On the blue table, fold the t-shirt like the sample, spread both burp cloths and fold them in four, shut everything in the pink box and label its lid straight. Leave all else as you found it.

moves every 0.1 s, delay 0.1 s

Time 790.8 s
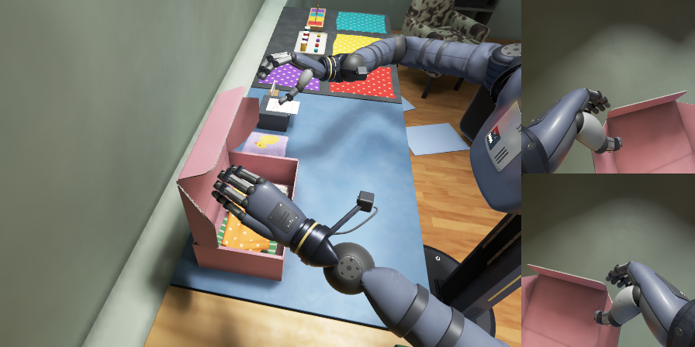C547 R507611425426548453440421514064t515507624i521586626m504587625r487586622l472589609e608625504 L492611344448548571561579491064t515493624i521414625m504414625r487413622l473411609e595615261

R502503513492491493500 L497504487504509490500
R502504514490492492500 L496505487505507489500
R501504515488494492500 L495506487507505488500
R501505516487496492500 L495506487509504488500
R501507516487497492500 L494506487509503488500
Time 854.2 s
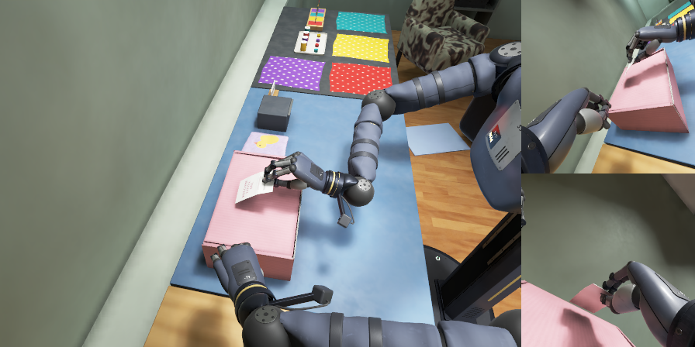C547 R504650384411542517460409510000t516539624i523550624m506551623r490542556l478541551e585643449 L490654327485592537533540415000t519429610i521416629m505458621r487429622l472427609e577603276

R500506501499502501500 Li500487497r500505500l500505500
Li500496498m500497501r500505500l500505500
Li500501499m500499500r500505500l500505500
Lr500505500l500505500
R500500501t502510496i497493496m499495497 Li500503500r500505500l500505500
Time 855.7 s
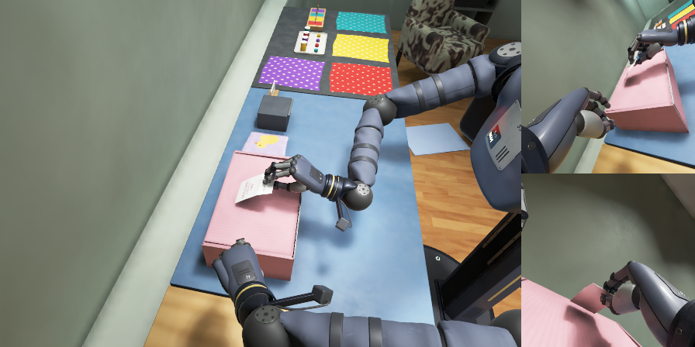C547 R504652385411541519461409512000t516539624i521550623m505550623r490542556l478541551e586645447 L490654327485592537533540415010t516458624i521417625m504450625r487449622l472447609e577603276

Li501505500
Li501505500
Lt500502500i500505500
Rt501510497 Li500505500
Li500505500
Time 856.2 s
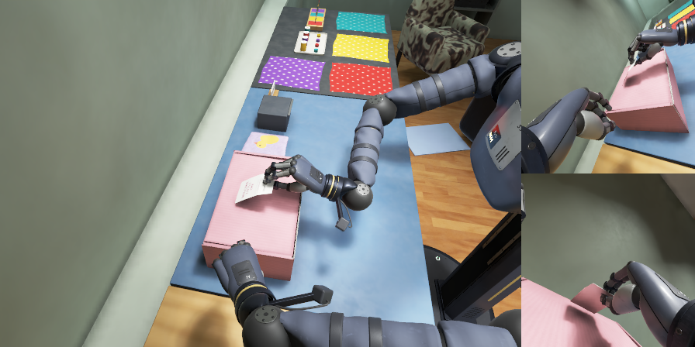C547 R504652385411541519461409512000t516539624i521550623m505550623r490542556l478541551e586645447 L490654327485592537533540415008t515460624i521424626m504450625r487449622l472447609e577603276

Lt500501500i500505500
Li500505500
Lt500501500i500505500
Li500506500
Li500506500
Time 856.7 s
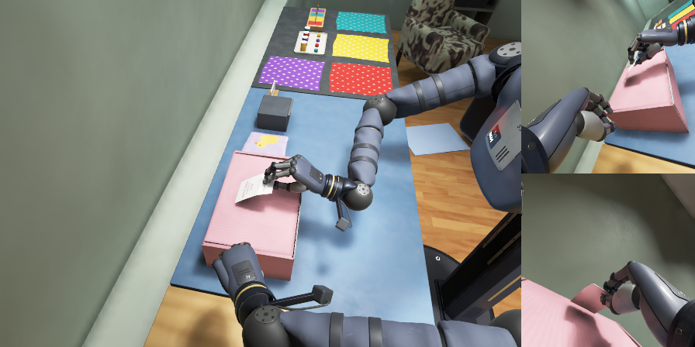C547 R504652385411541519461409512000t515539624i521550623m505550623r490542556l478541551e586645447 L490654327485592537533540415006t515462624i521432626m504450625r487449622l472447609e577603276

Lt500501500i500506500
R501502501499500500500 Li500506500
R501504502 Li500506500
R500505502499501499500 Li500506500
R500506501 Li500506499
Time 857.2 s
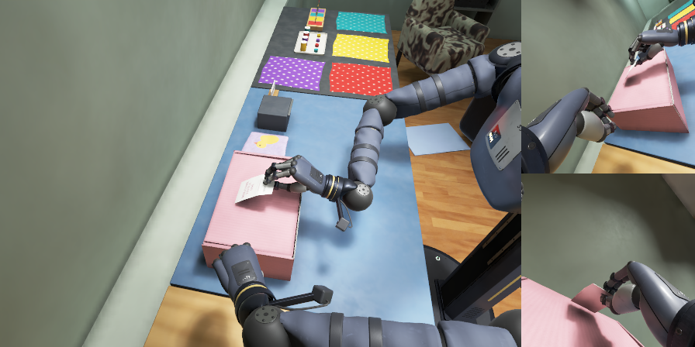C547 R504653385411541519461409513000t515539624i521550623m505550623r490542556l478541551e586646448 L490654327485592537533540415002t515463624i521442626m504450625r487449622l472447609e577603276

R502506499499500499500 Li500506499
R503505499499499498500 Lt501489497i499506498m500503499
R503505500 Lt503475490i499511495m501507497
R503505500500500498500t500511497i500493498 Lt505465481i499517491m501510494
R503506500 Lt504473486i499515493m501507496
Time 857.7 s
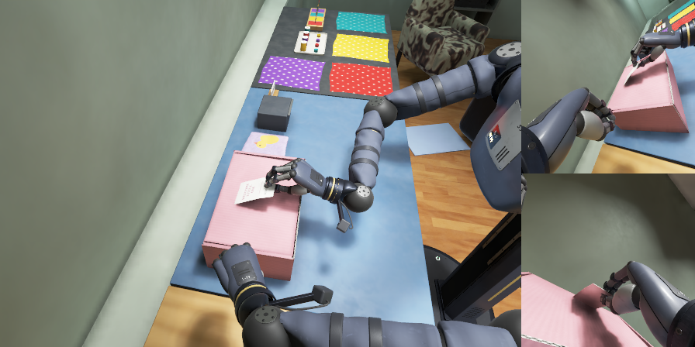C547 R505656385412544518458410514000t515539624i521550623m505550623r490542556l478541551e587647447 L490654327485592537533540415000t515457623i521449625m504452625r487449622l472447609e577603276

R502505499500500498500 Lt503484492i500511495m500504497
R502505500499500498500 Lt502493496i502507497m499502499
R502505500499500498500 Lt501501499i503502499m499499500
R502506500500500498500 Lt500506501i500499500m499498501
R501505499500500497500
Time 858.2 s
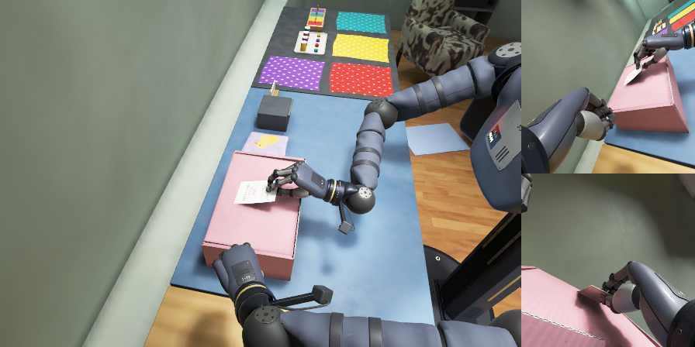C547 R506660385414547518455412515000t515539625i523549624m505550623r490542556l478541551e588649447 L490654327485592537533540415000t515456621i521447625m504452624r487449622l472447609e577603276

R501505499
R502506500499500498500 Lt501491497i500506498m501503499
R502506500499500497500 Lt500502502i500502501m500499501
R501505500
R501503500500500499500 Lt500502502m500499500
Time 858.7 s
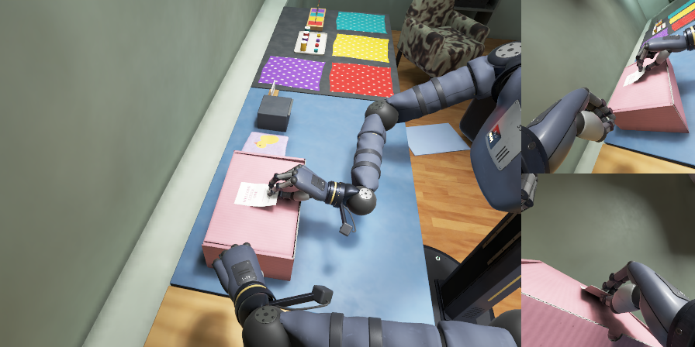C547 R507663384416551518451414516000t515539625i523549624m505550623r490542556l478541551e589650447 L490654327485592537533540415000t515458622i522448625m504451625r487449622l472447609e577603276

Lt500498501
Lt500496500i500501500
Lt501492497i499506498m500502499
Lt503478490i498514494m501506497
Lt504470484i498519491m501508495
